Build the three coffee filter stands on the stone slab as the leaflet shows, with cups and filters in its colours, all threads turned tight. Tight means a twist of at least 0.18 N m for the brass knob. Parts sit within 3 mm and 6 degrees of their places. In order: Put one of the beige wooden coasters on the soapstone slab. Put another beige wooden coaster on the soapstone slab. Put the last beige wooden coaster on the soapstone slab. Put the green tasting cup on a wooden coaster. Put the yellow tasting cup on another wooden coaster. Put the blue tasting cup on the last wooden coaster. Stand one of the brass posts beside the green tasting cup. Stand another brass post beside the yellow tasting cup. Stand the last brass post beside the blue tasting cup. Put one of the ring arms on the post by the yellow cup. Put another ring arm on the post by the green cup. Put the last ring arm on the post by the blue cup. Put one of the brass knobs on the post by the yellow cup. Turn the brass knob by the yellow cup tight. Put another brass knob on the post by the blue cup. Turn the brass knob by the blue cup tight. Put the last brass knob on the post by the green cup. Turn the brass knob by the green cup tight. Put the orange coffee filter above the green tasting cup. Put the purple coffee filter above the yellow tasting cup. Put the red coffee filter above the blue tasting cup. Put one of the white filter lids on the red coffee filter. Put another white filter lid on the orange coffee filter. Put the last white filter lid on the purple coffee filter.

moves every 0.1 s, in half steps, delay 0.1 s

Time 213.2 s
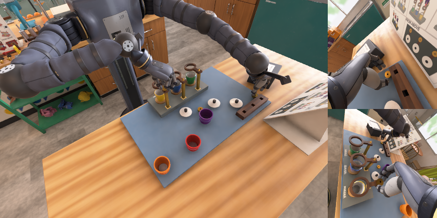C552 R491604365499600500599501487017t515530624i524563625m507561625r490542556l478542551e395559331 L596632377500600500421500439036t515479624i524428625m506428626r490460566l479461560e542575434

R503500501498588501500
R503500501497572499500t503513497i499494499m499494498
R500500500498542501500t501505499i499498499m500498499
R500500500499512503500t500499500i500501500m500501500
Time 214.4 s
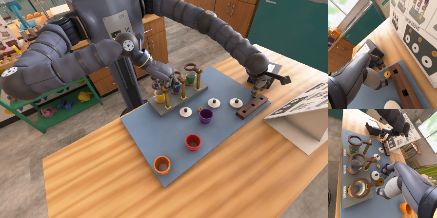C552 R491604365499600500600501502036t515521624i524572625m506572625r490541560l478541554e394560331 L596632376500600500421501439036t515479624i524428625m506428626r490460566l479461560e541575434

R502500499502414499500r500500502l500500502
R502500499502410499500r500500502
R502500499502406499500r500500502e552518507
R500498500500402500500l501500501
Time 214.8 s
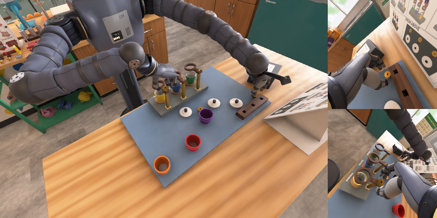C552 R491604365499600500578501563037t515521624i524573625m506573625r490541564l478540558e398565332 L596632376500600500421501439036t515479624i524428625m506428626r490460566l479461560e541575434

R500498500500400500500r500499501
R501500502500398500500e592496524
R503500501500402500500t500504500i500496500m500496500r500499501l500499501e592482529
R502500499500416500500t500512500i500488500m500488500
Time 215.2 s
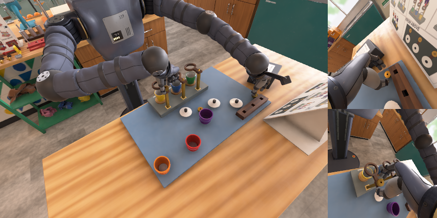C552 R491604365500600500515500599037t515521624i524573625m506573625r490541565l479540559e414567336 L596632376501600500421501439036t515479624i524428625m506428626r490460566l479461560e541575434

R500500500498434501500
R498500501498462501500
Rt501503499i499499499m500500499r500500499l501500499
Rt501509497i499498498m500499498r500500497l501501498
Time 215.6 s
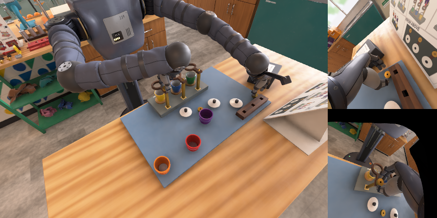C552 R491604365500600501466499594019t515529625i524563626m506563626r490540566l478539560e426565341 L596632377500600500421500439036t515479624i524428625m506428626r490460566l479461560e542575434

Rt501514495i498495498m500497497l501500497
Rt501512496m500495498r500500497l501500497
Rt500512496i499492498m499493498r500500497l501500498
Rt500511497r500500497l501500498
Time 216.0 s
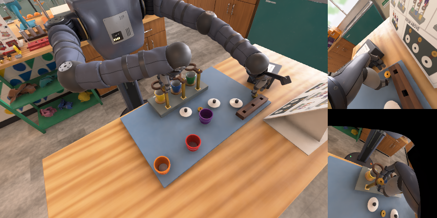C552 R491604365500600500466499594018t515531624i524565625m506564624r490540563l479539557e427565341 L596632376500600500421500439036t515479624i524428625m506428626r490460566l479461560e542575434

R500498500500504500500r500500497l500500498
R499498498500530500500l500500498e474494487
R497500499498560501500m500495498r500501497l500500498
R495500498497588499500
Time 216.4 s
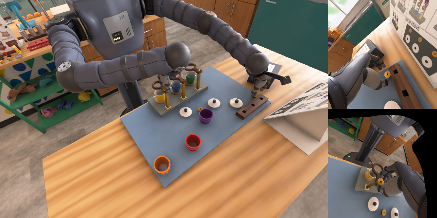C552 R491604365499600500475499597018t515531624i524563625m506563625r490540560l479539554e425564340 L596632377500600500421500439036t515479624i524428625m506428626r490460566l479461560e542575434

R496498500499606498500t502512496r500501498l500501498
R497498499499612498500e395494472
R498498501499612498500
R499498503501602497500r500501499l500501499e423462486
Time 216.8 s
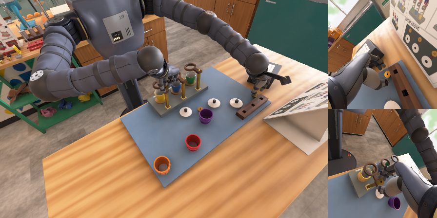C552 R491604364499600499546501589017t513531624i524563625m506563625r490541558l479540552e406565333 L596632376500600500421500439036t515479624i524428625m506428626r490460566l479461560e541575434

R499498503501590497500
R500498500499584498500
R500498500500582500500r500501499l500501500
R499498503500582500500e496490500
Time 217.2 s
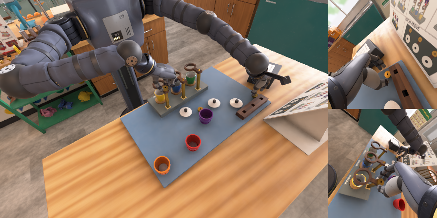C552 R491604365499600500593501537017t513531624i524563625m506563624r490542557l478541551e393557331 L596632377500600500421501439036t515479624i524428625m506428626r490460566l479461560e541575434

R500500504500584500500e518536499
R501498502500594500500e540544503 Le500496500
R502498499498602501500
R501498502497592499500
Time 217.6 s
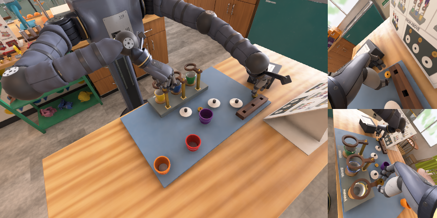C552 R491604365499600501596501474017t514531624i524563625m506563624r490542556l478542551e396561332 L596632376501600500421501439036t515479624i524428625m506428626r490460566l479461560e542575434

R501498502497574499500t502509498i499495499m500496499
R501498502498540501500t501503500i500498500m500499500
R498498501499506503500t500499500i500501500m500501500
R497498499499470503500t500498500i500502500m500502500
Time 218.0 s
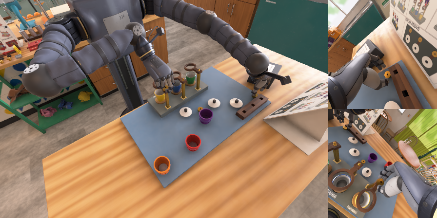C552 R491604365501600500570500429018t513530624i524563625m506563625r490542556l478542551e408560334 L597632377500600500421500439036t515479624i524428625m506428626r490460566l479461560e542575434

R497500499501442502500t500497500i500504500m500503500
R497500499501422502500t500496500i500504500m500504500e436504488
R497500499500410500500t501494500i500507500m500507500r500500503l501498502e437492490
R499500498502406499500r500499504l500499503
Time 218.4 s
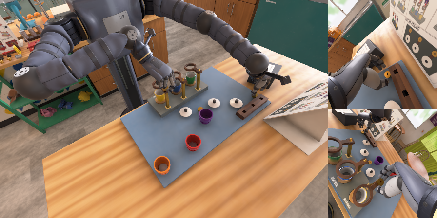C552 R491604365499600500595501468027t513526624i525568625m506567625r490542556l478542551e396560332 L596632376500600500421501439036t515479624i524428625m506428626r490460566l479461560e542575434

R499500498502410499500t501496500i499504500m501505500r500498507l501498505
R500500500502412499500l500499503
R502500499502412499500r500500504l501498503
R502500499502412499500t501499500r500500502l501499503e531516503
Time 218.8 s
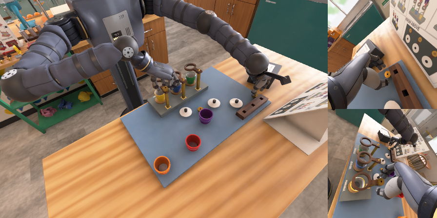C552 R491604365499600499594501534037t514521624i524573625m506573625r490540563l478540556e394563331 L596632376500600500421501439036t515479624i524428625m506428626r490460566l479461560e542575434

R502500499503406501500r500500502
R502500499500396500500e570514511
R500500500500388500500r500500501l500500501
R500500500500384500500
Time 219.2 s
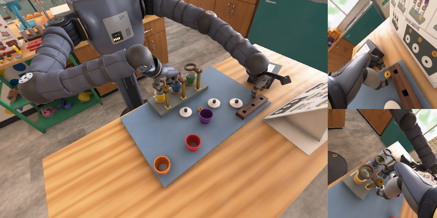C552 R491604364499600500556501583037t515521624i524573625m507573625r490540565l479539559e403566333 L596632376501600500421501439036t515479624i524428625m506428626r490460566l479461560e542575434

R501502502501390502500t500506500i500494500m500494500e601494533
R503500501501408502500t500511500i500488500m500489500
R500500500500434500500t500511500i500488500m500489500
R498500501498468501500t500510500i500495500
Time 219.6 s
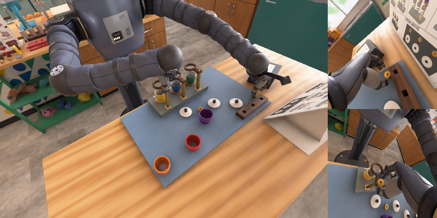C552 R491604364500600501480499598027t515526624i524567625m507568625r490540566l479538559e423565339 L596632377500600500421500439036t515479624i524428625m506428626r490460566l479461560e542575434

Rt500499500m499500500
Rt500505498i499497499m500498499r500500499
Rt501510497i499494498m500495498r500500497l500501498
Rt501514496i499493498m500494498l501500497
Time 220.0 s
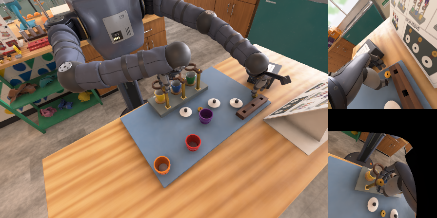C552 R491604365500600500466499594020t515528624i524563626m506564625r490540566l479538559e426565341 L596632376501600500421501439036t515479624i524428625m506428626r490460566l479461560e542575434

R500500500500508500500m499494497r500500497l501500497
R500500500500532500500t501514496i499492498m499493497r500500497l501501497
R499500498497558499500l500500498
R497500499497582499500r499500497l500500498e423502470
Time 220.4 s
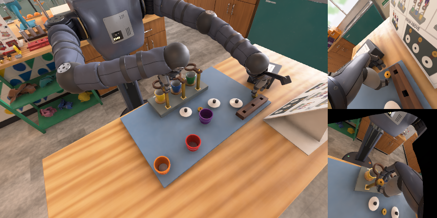C552 R491604365499600500482500598018t515530624i524562625m506563625r491540561l479539555e421566339 L596632377500600500421500439036t515479624i524428625m506428626r490460566l479461560e542575434

R497500499500596500500r499500497l500500498
R498500501502600499500
R500500500501600497500e410490479
R500500500499598498500t503514496r500501498l500501499
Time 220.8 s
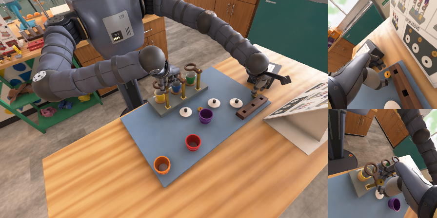C552 R491604365499600500551501586017t514530624i524561625m506563625r490540558l479539553e403565333 L596632376500600500421500439036t515479624i524428625m506428626r490460566l479461560e542575434

R498500501499596498500
R499500503499590498500
R499500503500586500500r500501499l500501499
R499502503500586500500e495498498
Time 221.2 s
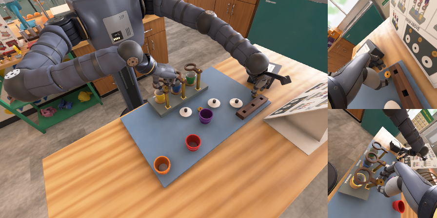C552 R491604365499600499591501541018t514530624i524561625m506563625r490541557l478540552e394561331 L596632377500600500421500439036t515479624i524428625m506428626r490460566l479461560e542575434

R500502500500586500500e513528502 Le500500500
R500500500500590500500r500502499
R501500502500598500500
R501500502497592499500
